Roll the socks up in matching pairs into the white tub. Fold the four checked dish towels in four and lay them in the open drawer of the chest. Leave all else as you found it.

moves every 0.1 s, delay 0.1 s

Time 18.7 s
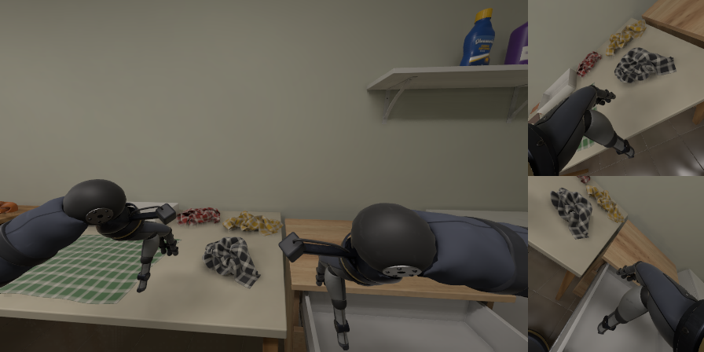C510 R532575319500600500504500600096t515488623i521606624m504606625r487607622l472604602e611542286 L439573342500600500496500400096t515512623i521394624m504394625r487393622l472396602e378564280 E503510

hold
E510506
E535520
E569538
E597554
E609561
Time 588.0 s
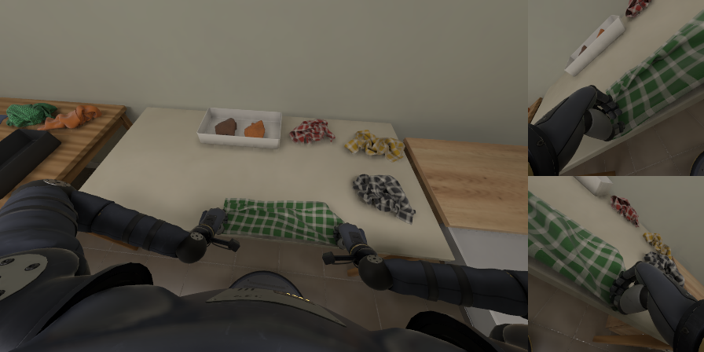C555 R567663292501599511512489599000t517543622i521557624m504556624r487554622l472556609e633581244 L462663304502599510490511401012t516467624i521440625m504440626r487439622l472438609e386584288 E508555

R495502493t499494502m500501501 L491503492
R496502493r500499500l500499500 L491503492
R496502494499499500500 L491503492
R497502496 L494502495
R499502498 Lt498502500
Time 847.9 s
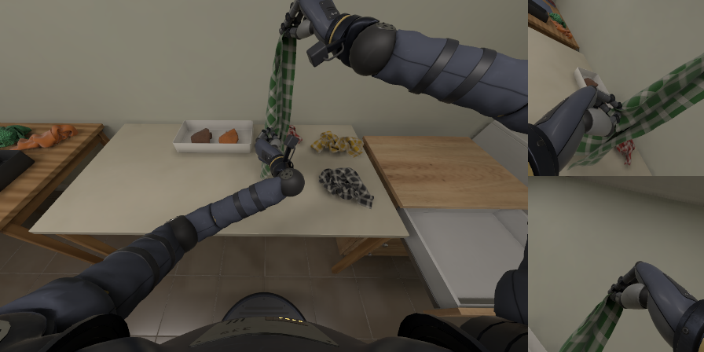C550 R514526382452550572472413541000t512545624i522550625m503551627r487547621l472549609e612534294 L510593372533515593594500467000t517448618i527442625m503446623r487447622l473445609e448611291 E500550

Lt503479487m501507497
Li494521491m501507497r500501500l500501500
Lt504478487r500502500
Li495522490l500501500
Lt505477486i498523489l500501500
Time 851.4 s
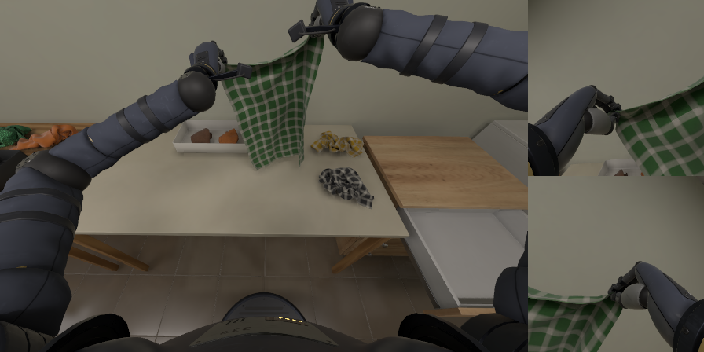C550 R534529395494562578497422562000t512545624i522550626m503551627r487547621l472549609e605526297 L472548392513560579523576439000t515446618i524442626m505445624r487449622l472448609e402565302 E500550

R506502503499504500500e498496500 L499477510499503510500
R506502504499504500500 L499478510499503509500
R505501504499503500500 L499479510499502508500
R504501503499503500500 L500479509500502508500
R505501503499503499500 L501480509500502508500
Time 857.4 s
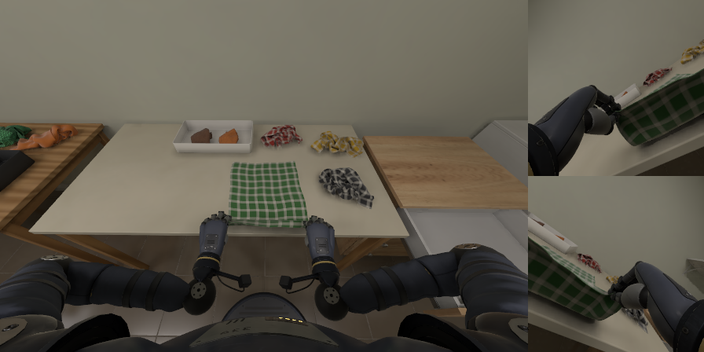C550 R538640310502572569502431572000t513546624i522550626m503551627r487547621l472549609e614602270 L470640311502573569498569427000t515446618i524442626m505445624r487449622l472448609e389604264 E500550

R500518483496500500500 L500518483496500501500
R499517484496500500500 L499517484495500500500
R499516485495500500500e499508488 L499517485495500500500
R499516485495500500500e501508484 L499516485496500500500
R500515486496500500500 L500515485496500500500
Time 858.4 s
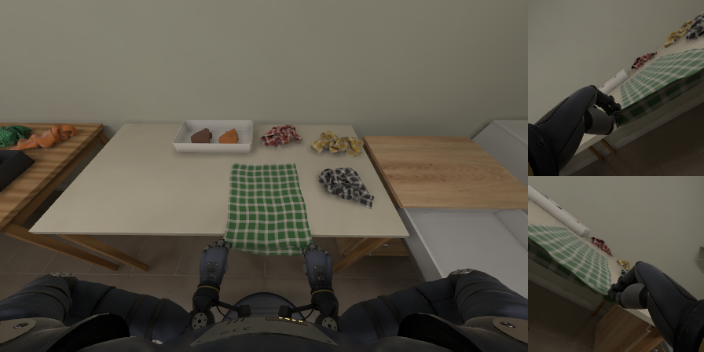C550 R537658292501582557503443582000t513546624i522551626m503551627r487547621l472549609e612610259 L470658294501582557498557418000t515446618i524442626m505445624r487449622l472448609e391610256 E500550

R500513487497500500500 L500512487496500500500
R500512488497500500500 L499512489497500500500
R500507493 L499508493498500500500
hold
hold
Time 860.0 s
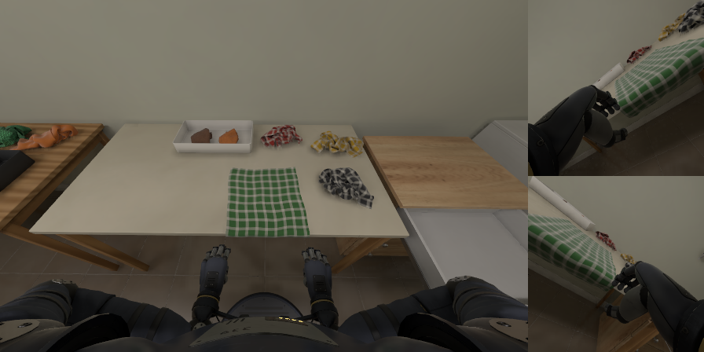C550 R537663288501585553503447585037t515520624i521573626m504572625r487573622l472575609e611612257 L470663289502585553498553415038t515480624i521427625m504427625r487428622l473426610e392611254 E500550

hold
hold
hold
hold
hold
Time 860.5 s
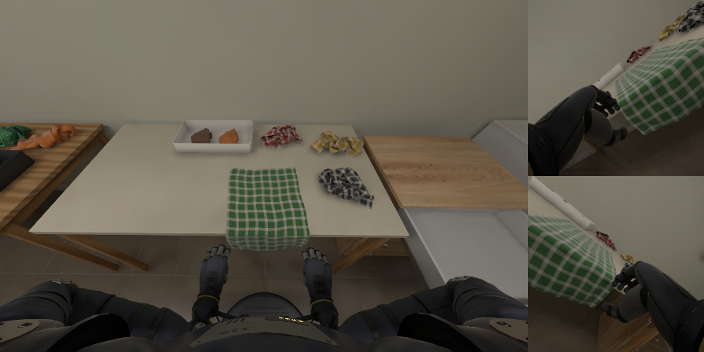C550 R537663288501585553503447585037t515521624i521572626m504572625r487573622l472575609e611612257 L470663289502585553498553415037t515479625i521427625m504427625r487428622l473426610e392611254 E500550

hold
hold
hold
hold
hold
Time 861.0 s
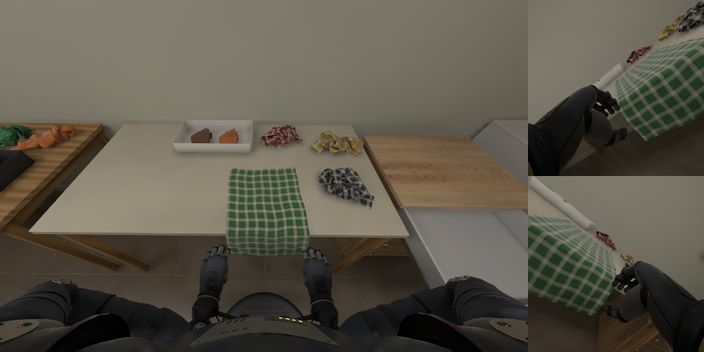C550 R537663288501585553503447585037t515521624i521573626m504572625r487573622l472575609e611612257 L470663289502585553498553415037t515479625i521427625m504427625r487428622l473426610e392611254 E500550

hold
R500496504499499500500 L500496504499500500500r500499500l500499500
R501493508498499500500t500499500i500501500m500501500r500501500l500501500 L500492508498500500500t500501500i500499500m500499500
R501491510498499500500 L500491510498500500500
R501491509498498500500 L500492510498500500500r500499500l500499500
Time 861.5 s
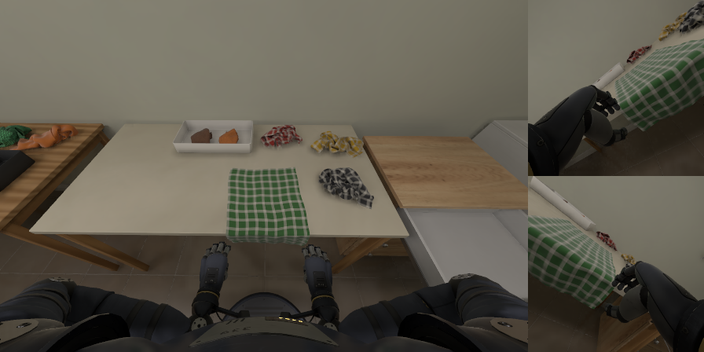C550 R537661290501586552502448586037t515521624i521573626m504573625r487573622l473575609e612610258 L469661292501586552498552414038t515479625i521427625m504427625r487427622l473425610e391611255 E500550

R501492509497498500500m500501500e505491509 L500492510498500500500
R501492510497498500500t500499500i500501500m500501500r500501500l500501500 L500493511498500500500t500501500i500499500m500499500r500498500l500498500
R501493511497498499500 L499494511497500501500
R501494511498498499500 L499494511497500501500e498493509
R501494512497495500500 L500494512497500500500e498493510
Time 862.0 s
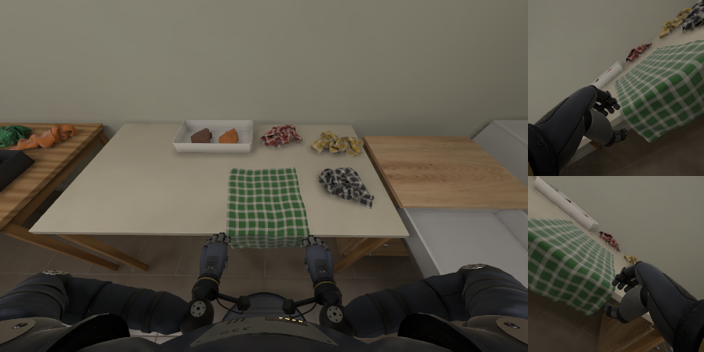C550 R538657295500588547498453588040t515520624i521574626m504574625r487575622l473576609e615606261 L469657297501588547498547412040t515480625i521426625m504426625r487425622l473423610e390608257 E500550

R502495513496492500500 L500495512496500500500e498494509
R502495515496491499500 L500496513496499500500
R502495516496490499500 L500495514496499500500
R502494517496490499500 L500495515496500500500
R502495518496490499500 L499496516495500500500
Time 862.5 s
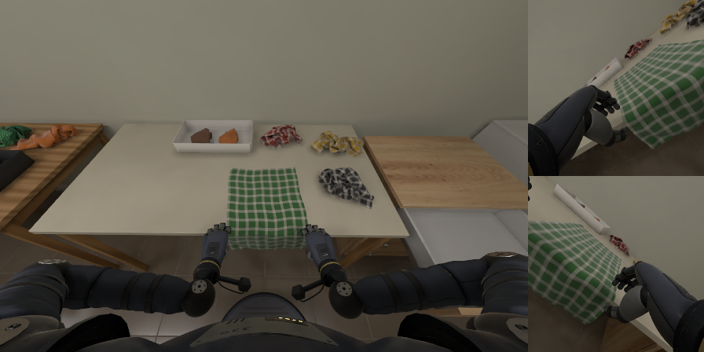C550 R538654304494592540482460590040t515519624i521574626m504574625r487575622l473577609e623594265 L469654305501592540498540408040t515480625i521426625m504426625r487425622l473423610e389604263 E500550

R502495519495489499500 L499496516495499500500
R503496519495489499500 L499496516495499500500
R503496518495489499500e509475507 L500496516495499500500
R503496517495488499500 L499497515495499500500
R502497516495487499500 L500498513495499500500
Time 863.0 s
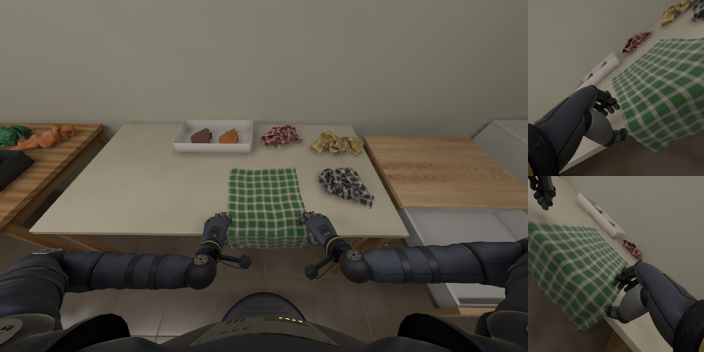C550 R539653312489595530464468588040t515519624i521574626m504574625r487575622l473577609e627584268 L469653312500595532500532405040t515480625i521426625m504426625r487425622l473423610e388602267 E500550

R501498514496487498500 L500499512496499500500e502495510
R501498512497486498500 L500499511497499500500e501495509
R501499511498485498500 L499499510498500500500e501496506
R501499511499484498500 L500500509498500500500e501497505
R500499511499483498500 L500500508498499500500
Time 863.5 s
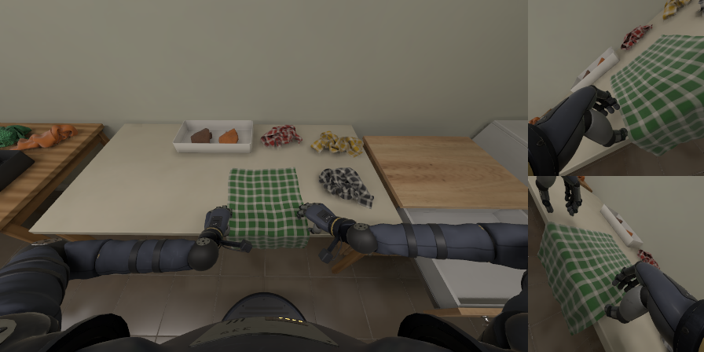C550 R540652320486597521439475575040t515519624i521574626m504574625r487575622l473577609e629572271 L469653319500597526501526403040t515480625i521426625m504426625r487425622l473423610e389599272 E500550

R500499510499482498500 L500499508498499500500
R500499510499482498500 L499500509498500500500
R500499510499483498500 L499500509498500500500
R500499510499482497500 L499500508497499500500
R500499509499481497500 L500499507
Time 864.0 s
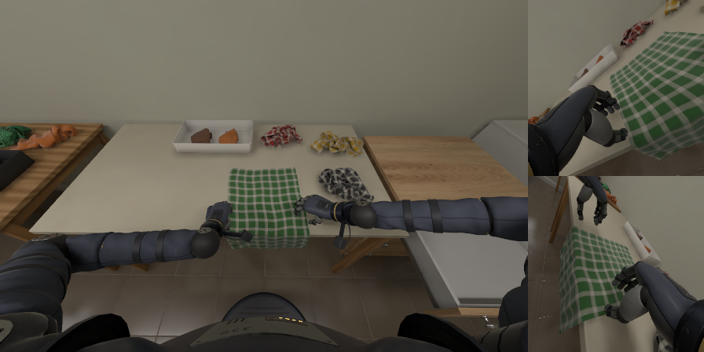C550 R539651324484598515418478554040t515519624i521574626m504574625r487575622l473577609e627564278 L468653323499598522502522402040t515480625i521426625m504426625r487425622l473423610e390598274 E500550

R500499509499482497500 L500499507498500500500
R500500509498482497500 L500500507498500500500
R500499509498481497500 L500500507497500500500
R500499508499481497500 L500500506497499500500
R500500507499481497500e480489518 L500500506498499500500
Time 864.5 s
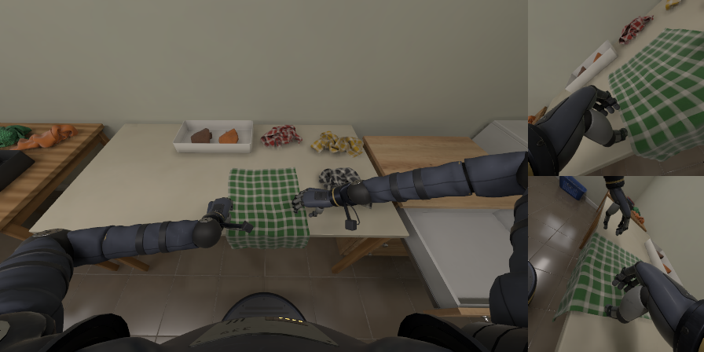C550 R540651329485599507404484522040t515519624i521574626m504574625r487575622l473577609e617550292 L468653326499599517502517401040t515480625i521426625m504426625r487425622l473423610e390597276 E500550

R500500507499480497500e484497514 L500500506498500500500
R500500507498481497500e484501513 L500499506498500500500
R499500506498481497500e485505512 L500499506498499500500
R499500506499481497500e489510509 L500500505497499500500
R499499506499481498500e490511508 L500499505
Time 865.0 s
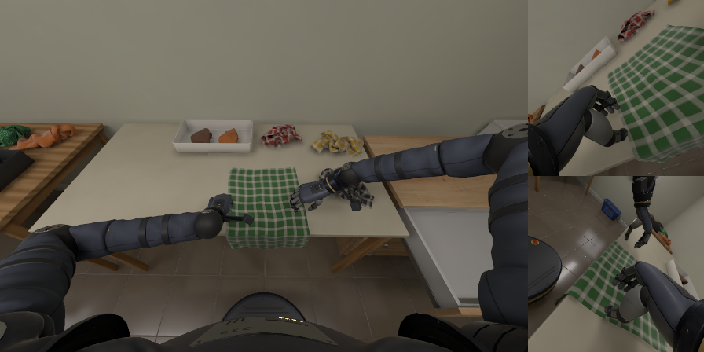C550 R539651332489599500402489486040t515519624i521574626m504574625r487575622l473577609e607548300 L468652330499599513504513401040t515480625i521426625m504426625r487425622l473423610e391596278 E500550

R499500505499481498500e490513508 L500500505498500500500
R499500505500482498500e490515506 L500500505498500500500e500501502
R500501505501482498500e492515505 L500500505498500500500e501496504
R499500505501482499500e489513506 L500500504
R499501505501482499500e486511508 L500501504499500500500
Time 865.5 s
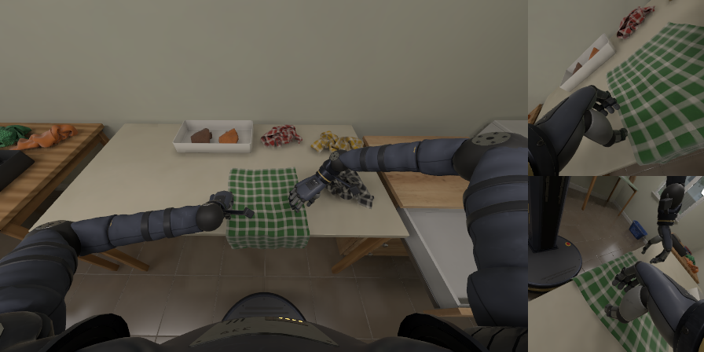C550 R539651335493600497412493453040t515519624i521574626m504574625r487575622l473577609e602556304 L468653332499600509504509400040t515480625i521426625m504426625r487425622l473423610e392595280 E500550

R499501505501483499500e484507509 L501501504498500499500
R499501504501483499500e484504508 L500501504
R499501504501483499500e481501509 L500500504499500500500
R499502504501484499500 L500502503
R499502504501484499500 L500501503498500500500
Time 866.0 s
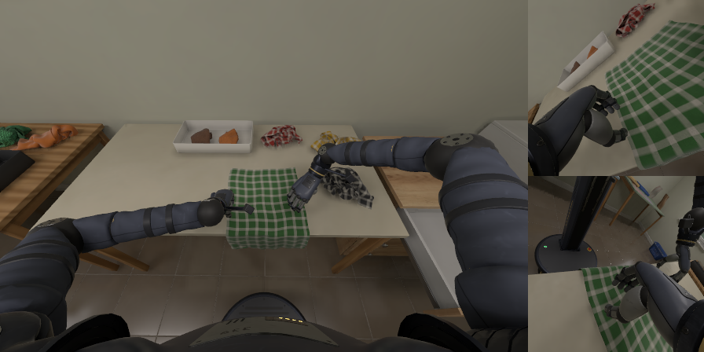C550 R539652338496600497432495427040t515519624i521574626m504574625r487575622l473577609e594560308 L469654334500600507504507400040t515480625i521426625m504426625r487425622l473423610e393595281 E500550

R499502503501485499500 L500502503
R499502503501485499500 L500501504499500500500
R500502503501485499500 L500502503499500500500
R500502502501486500500 L500502503499500500500
R499503502501487499500 L500502502499500500500
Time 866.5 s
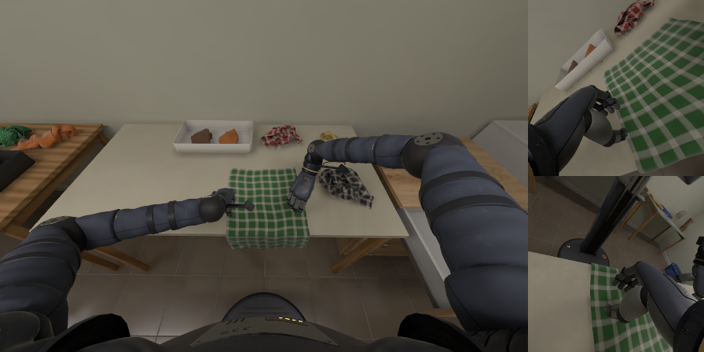C550 R539653339497600498458497409040t515519624i521574626m504574625r487575622l473577609e584562312 L469655336500600504504504400040t515480625i521426625m504426625r487425622l473423610e394594282 E500550

R499503502501487499500 L500502502499500500500
R500503502501487499500e491508502 L500502502499500500500
R500503501500488499500 L500502502499500500500
R499503501500488499500 L501502502499500500500
R499502501501489500500 L501502502499500500500
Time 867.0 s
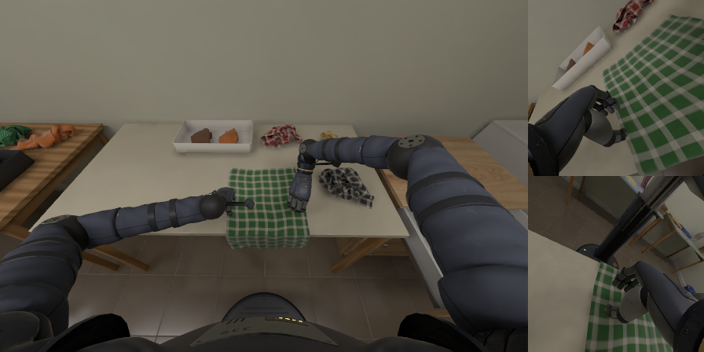C550 R539654340499600498478498402040t515519624i521574626m504574625r487575622l473577609e579564313 L468655337500600502504502400040t515480625i521426625m504426625r487425622l473423610e394594282 E500550

R500503501501489500500 L500502502
R500503500501489499500 L500502502499500500500
R500504500501491499500 L500503501
R500505501500494500500 L500505501
R500508501500496500500 L500507501
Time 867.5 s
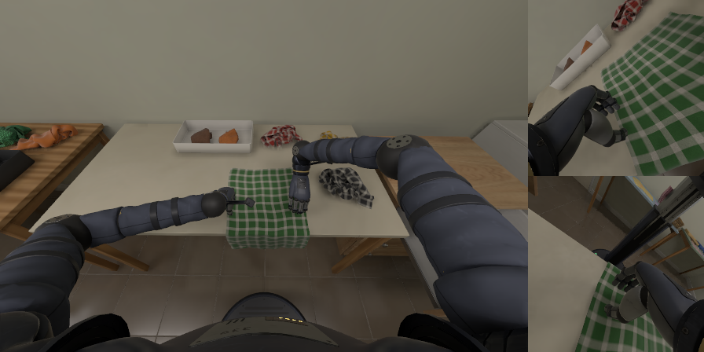C550 R539656341500600500497500400040t515519624i521574626m504574625r487575622l473577609e574565314 L469657338500600500504500400040t515480625i521426625m504426625r487425622l473423610e395595283 E500550

R500511500500497500500 L500510501
R500513500500497500500e495512498 L500512501
R500514500500497500500e496516497 L500513500
R500513500500497500500e497517496 L500512501
R500508500e499511497 L500508500
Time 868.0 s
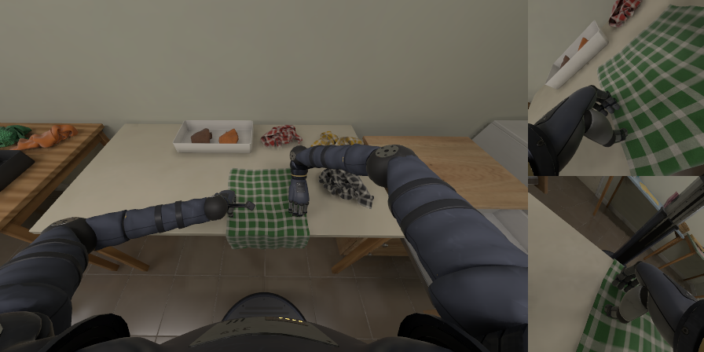C550 R539663341500600500503500400040t515519624i521574626m504574625r487575622l473577609e571571314 L469663339500600500504500400040t515480625i521426625m504426625r487425622l473423610e396597282 E500550

hold
hold
hold
R500500500 L500500500
R500501500 L500501500
R500502500 L500502500
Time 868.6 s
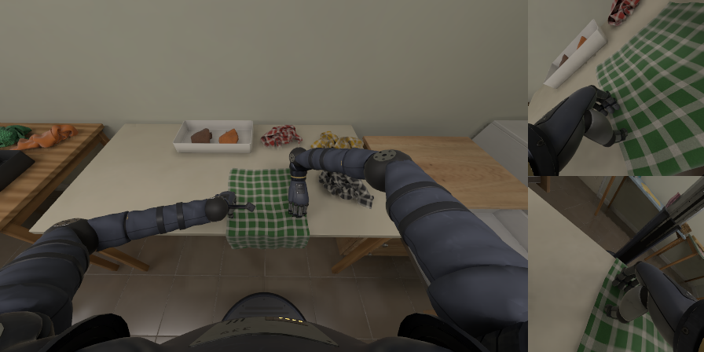C550 R539664341500600500504500400040t515519624i521574626m504574625r487575622l473577609e570574313 L468664339500600500504500400040t515480625i521426625m504426625r487425622l473423610e397598282 E500550

hold
R500501500 L500501500
R500502499 L500501500
Rt500503500i500497500m500499500r500494500l500494500 L500502500t500495499i500502500m500501500r500506500l500506500
Rt501509499i500495499m500498500 Lt501488498i500505499m500502500
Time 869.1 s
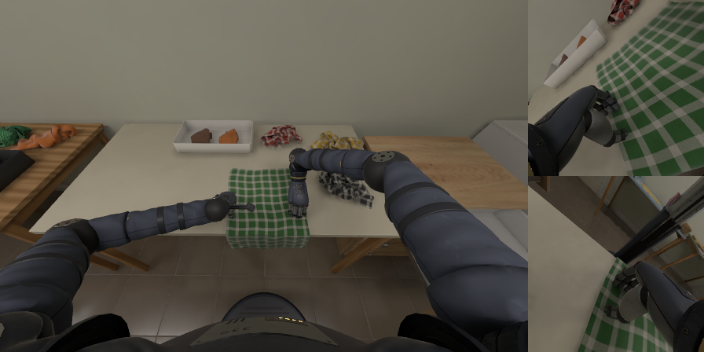C550 R539665341500600500504500400040t515519624i521574626m504574625r487575622l473577609e570574313 L469665339500600500504500400040t515481624i521426625m504426625r487425622l473423610e397598282 E500550

R500502500t501516497i500492498m500496499 L500503500t501481496i500509498m500504499
Rt501516497i500491498m500495499r500497500l500497500 Lt501483496i500509498m500505499r500503500l500502500
R500502500t500507498i500495499r500497500l500497500 Lt500492499i500505500r500503500l500503500
Rt500499500i500498500r500496500l500496500 L500502499t500501501i500501501r500503500l500504500
Rt499486503i500508502m500504501r500505500l500505500 Lt499505502m500501501r500503500
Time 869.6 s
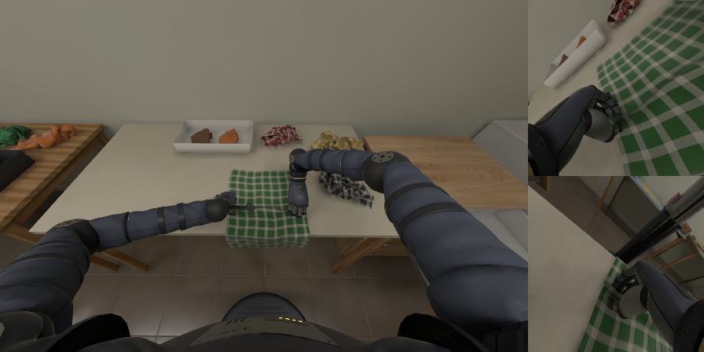C550 R539666341500600500504500400018t516534622i521565624m504568624r487566622l473568609e570575313 L469665339500600501504501400015t516463622i521435624m504431624r487433622l472431610e397598282 E500550

R500502501i500509502m500505502 Lt499505502m500502501r500504500l500503500
R500500500t499489502i501510502m500505502 L500500501500500500500l500503500
Rt500492501i501508501m500502501
Rt500494501 Li500501500m500501500r500502500l500502500
Rm500501500 L500501500t500499500m500501500
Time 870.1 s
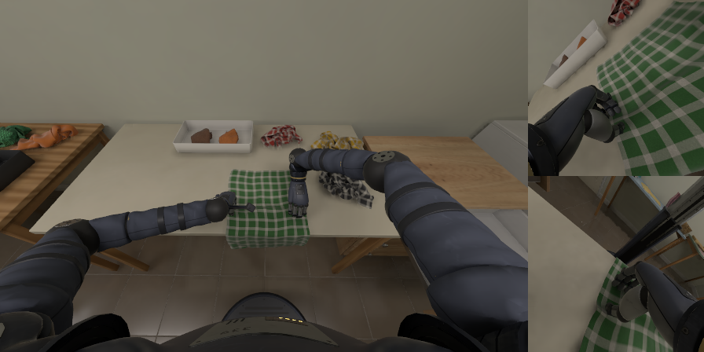C550 R538665341500600500504500400037t515522624i521574626m504573626r487573622l473574609e570574313 L469665339500600501504501400019t515468623i521435625m504433625r487437622l472435610e397598282 E500550

Ri500502500
Ri500501500
Rt500497500m500499500 L500502500t500501500r500499500l500499500
R500503501i500499500 Lt500504501i500499501r500497500l500497500
L500503500t500505501i500498501m500500501r500495500l500496500
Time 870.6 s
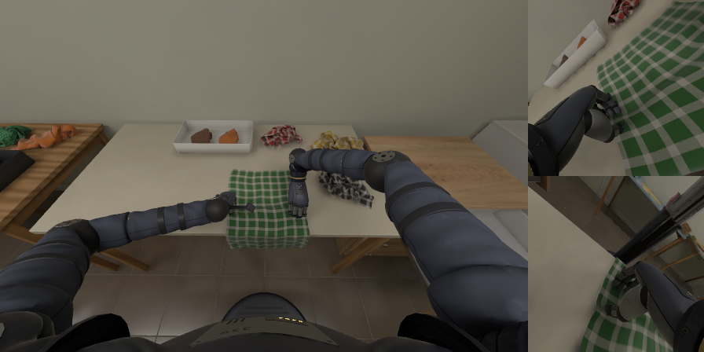C550 R538665341500600500504500400038t515521624i521575626m504573626r487573622l473574609e570574313 L469665339500600501504501400019t515468623i521435625m504433625r487438622l472435610e397598282 E500550

Rt500501500i500496500m500498500r500498500l500498500 Lt500504501i500499501m500501501r500497500
R501502501t501510498i500495499m500497499r500495500l500495500 Lm500502501
Rt502521495i499489498m500494498 L500504500
Rt502528492i499486497m500492498r500496500l500496500 Lt500503501m500501500
R500502500t501517495i500490498r500497500l500497500 L500503499
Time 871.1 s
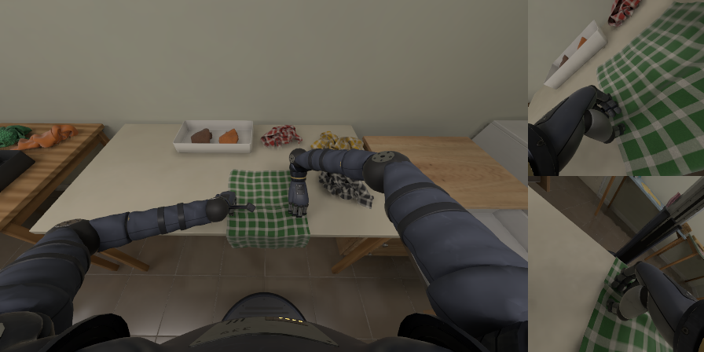C550 R539665341500600500504500400012t517539620i521564624m504567624r487568622l473570609e570575313 L469665339500600501504501400021t515471624i521435625m504435625r487434622l472432610e397598282 E500550

Rt500503500i500496500r500496500l500496500
R499501500t499493504i500501501m500498501r500495500l500495500 Lt501503500
R500502501t499491504i500502501m500499501r500495500l500495500
Rt499482504i500509502m500506501r500505500l500505500 Lt501504500
Rt499484503i501512502m500510502r500508500l500509500 Lt500503501
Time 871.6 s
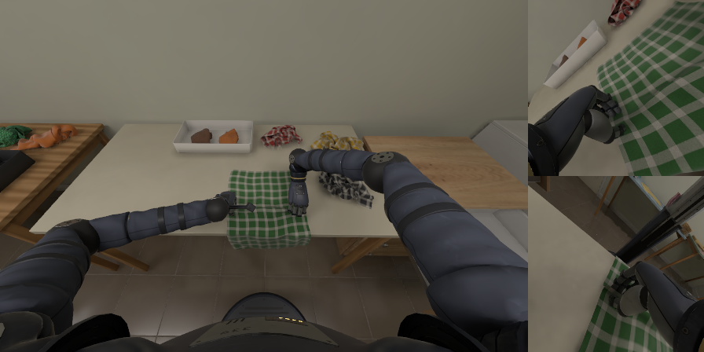C550 R539666341500600500504500400011t516536622i521561624m504563624r487563622l473565609e570575313 L469665339500600501504501400023t515472624i521435626m504435625r487434622l472432610e397598282 E500550

R500501501t499485502i501513502m500510502l500508500 L500500501t500502501
Rt499489501i501511501m500507501
Rt500492501i500507501 L500501501
Rt500494501 Lt500499500
Ri500503501 Lt500499500
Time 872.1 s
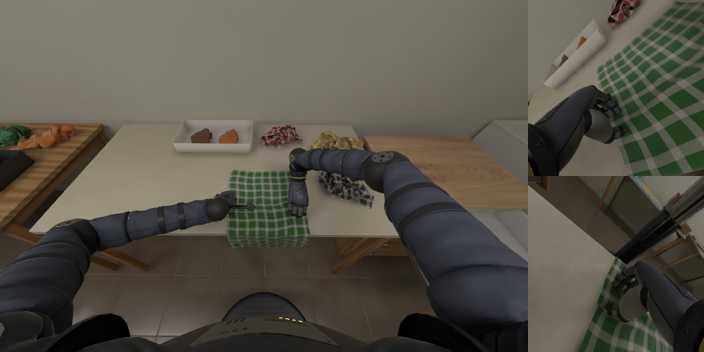C550 R539665341500600500504500400035t515523624i521573625m504573625r487570622l473572609e570575313 L469665339500600501504501400024t515474625i521435626m504435625r487434622l472432610e397598282 E500550

Rt500494501i500504501m500502501r500502500l500502500 Lt500499500l500501500
Lt500499500i500501500
L500502501t500498500
Rm499500500
R500502499t501499500i501500500m500497500r500499500l500499500 L500503500t500497499i500501499r500503500l500502500
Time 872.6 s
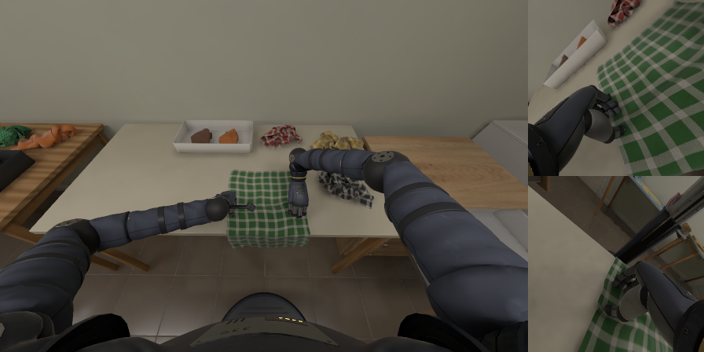C550 R539665342500600500504500400038t515521625i521573626m504574626r487572622l473574609e570575313 L469665339500600501504501400023t515473625i521435626m504435625r487434622l472432610e397598282 E500550

Rt501507499i500496499m500498499r500494500l500494500 Li500501500m500501500r500502500l500501500
R500503500t501515497i500492498m500496499 Lt501497499
Rt501520495i499489497m500496498 Lr500501500l500502499
Rt501514496i500492498m500496499 Lt501494499i500502499m500501500r500505500l500505499
Rt500504499i500496500r500498500l500498500 Lt501490498i500504499m500502500
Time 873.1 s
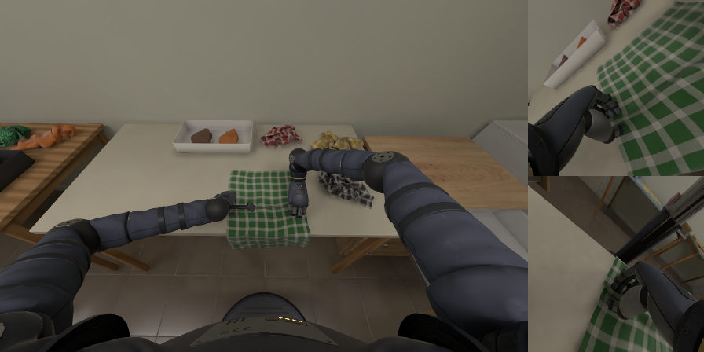C550 R539666341500600500504500400013t516538621i521563623m504568624r487566622l473568609e570575313 L469665339500600501504501400019t515470624i521437625m504436625r487437622l472436609e397598282 E500550

R500502501t499487504i500506503m500500502r500503500l500502500 Lt501488497i500505498m500503499
Ri500507502 Lt501487496i500506498m500504499l501502500
R500503500i500508502 Lt500493498i500504499r500502500
Rt500494501i501507501m500501501 L500502501t500499500i500501500l500502500
R501504500t500494501 L500503501t499503502i500499501m500500501
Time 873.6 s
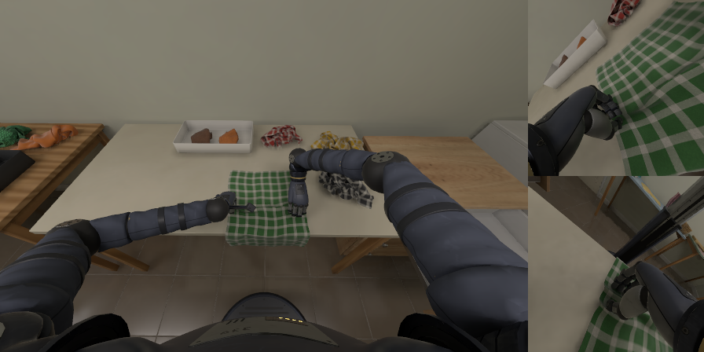C550 R539665341500600500504500400025t515528624i521568625m504568625r487569622l473570609e570575313 L469665339500600501504501400002t516458621i521442624m504440624r487442622l473440609e397598282 E500550

Rt500494501i501505501 Lt499504502r500501500l500502500
Ri500504501 Lt499504502r500501500
R501503501t500495501 Lt500504501r500502500l500502500
Rt500499500i500500501m500499500r501498500l500499500 Lm500500501
Rt500506499i500497499m500498499r501494500l500494500 Lt500504501i500498501m500499501r500500499l500499500
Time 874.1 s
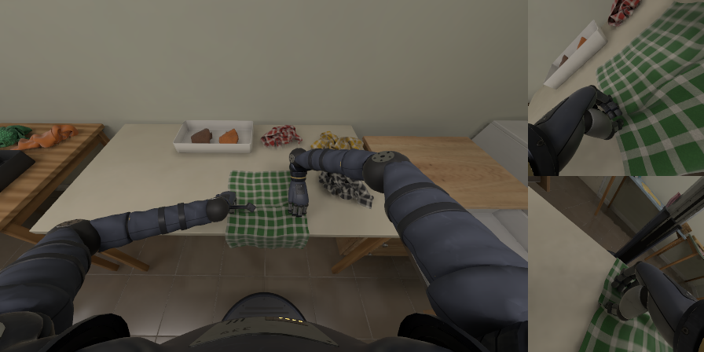C550 R539665341500600500504500400030t515525625i521570626m504569626r487569622l473570609e570575313 L469665340500600501504501400005t515461623i521442624m504441624r487444622l472442609e397598282 E500550

R500504500t501513497i500493498m500496498r500494500 Lt500505501i500497501m500498501r500496500l500496501
Rt501517496i500491498m500495499r500495500 Lt500506501i500496501r500494500l500494500
Rt501515496i500492498m500496499 Li500497501l500496500
Rt502517493i500490497m500495498r500498500l500499500 Lt500505501i500497501
Rt502514494i500491497m500494498r500497500l500497500 Lt500502501i500499501m500500501r500501500l500501500
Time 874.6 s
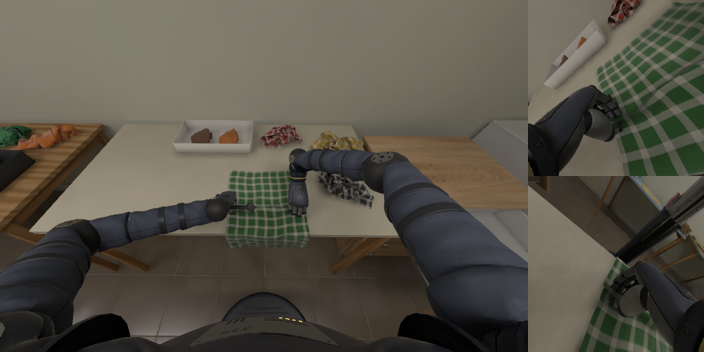C550 R539666341500600500504500400002t516544620i521559623m504562623r488562622l473564609e570575313 L469665340500600501504501400010t515465623i521441625m504440624r487438622l472437609e397598282 E500550

Rt501509497 Lt500495499i500501500r500505500l500505500
R500502501t501507498i499494499m500497500 Lt501486496i500505498m500503499
Rt500504499i499495499r500498500l500498500 L499503500t502480493i500509497m500505498r500504500
R500503500t500500501i499496500m500499501r500498500l499498500 Lt502487495i500506498m500503499r500502500l500502500
Rt500497502i500498501r500498500l499498500 Lt501491497i500505499r500502500
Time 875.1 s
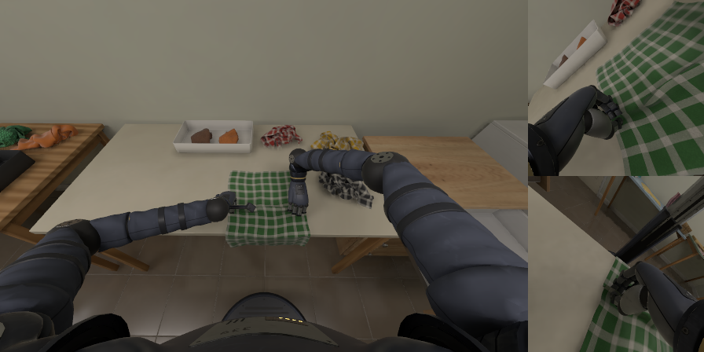C550 R539666341500600499504499400000t516545620i521559623m504559624r488559622l473561609e570575313 L469665340500600501504501400000t516458622i521444624m504442624r487444622l472442609e397598282 E500550

Rt500497502r500498500l500498500 L500503500t501492497
R500504501t499497501r500498500l500498500 Ll500501500
Rt499497501i500501500r500498500l500498500 Lt501494498i500504499m500502500r500501500
Rt499496502m500500501r500498500l500498500 L500504500t500495499i500503499
R500503501t500498501 Lt500494498l501501500
